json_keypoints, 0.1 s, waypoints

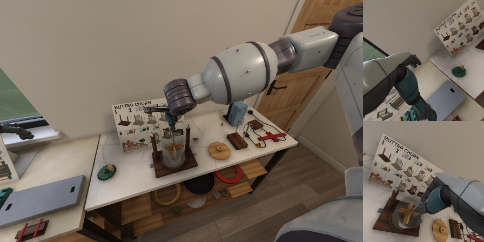R 579 -124 266, 0 0 -100, 98 -18 0, 0, tips 22 49 153, 25 71 154, 9 56 78. L 558 446 315, 0 0 -100, -97 26 0, 119, tips 21 28 143, 30 -144 145, 6 -144 146. Base. Head -18 40. Camera 137 -26 678, 73 -24 -64, -31 -95 0
{"right": {"points": [578.7, -124.5, 385.6, 569.2, -122.7, 265.6, 588.9, -126.2, 265.7], "thumb": [21.9, 49.1, 153.3], "index": [24.6, 70.7, 154.3], "middle": [8.7, 56.3, 78.2]}, "left": {"points": [558.3, 446.3, 434.6, 491.3, 464.1, 314.5, 625.5, 428.0, 314.7], "thumb": [21.2, 28.3, 143.3], "index": [29.6, -143.8, 144.6], "middle": [5.8, -144.5, 145.8]}, "base": [0.0, 0.0, 0.000], "head": [-0.311, 0.691]}

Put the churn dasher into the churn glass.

{"right": {"points": [578.0, -124.3, 380.2, 568.9, -122.4, 260.1, 588.6, -126.0, 260.2], "thumb": [23.8, 59.5, 149.5], "index": [26.1, 61.2, 151.0], "middle": [8.7, 55.6, 78.8]}, "left": {"points": [558.2, 445.3, 434.5, 491.1, 462.7, 314.4, 625.7, 427.8, 314.7], "thumb": [21.3, 28.0, 143.5], "index": [29.5, -144.3, 144.1], "middle": [5.9, -144.0, 146.3]}, "base": [0.0, 0.1, 0.000], "head": [-0.309, 0.691]}
